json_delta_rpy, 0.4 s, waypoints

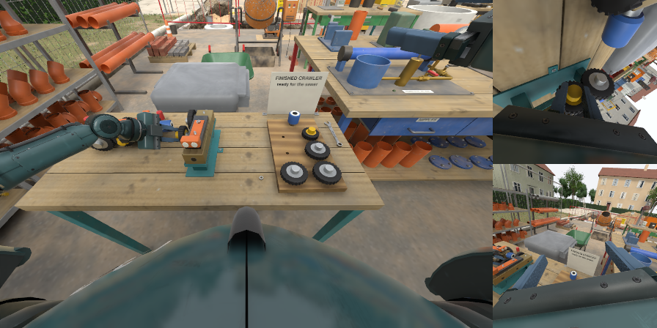R 432 -276 1251, 93 35 -7, 36 -86 36, 110. L 573 257 905, 58 -53 -62, 73 1 68, 26. Base. Head 0 50. Camera 106 0 1295, 64 0 -77, 0 -100 0

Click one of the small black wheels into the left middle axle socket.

{"right": {"position": {"x": -0.1, "y": 0.0, "z": 0.3}}, "left": {"position": {"x": 0.0, "y": -18.3, "z": 0.2}, "rotation": {"roll": -0.1, "pitch": 0.0, "yaw": 0.0}, "grip": 0.00}, "base": {"forward": 0.0, "left": -0.1, "turn_left": 0.0}}
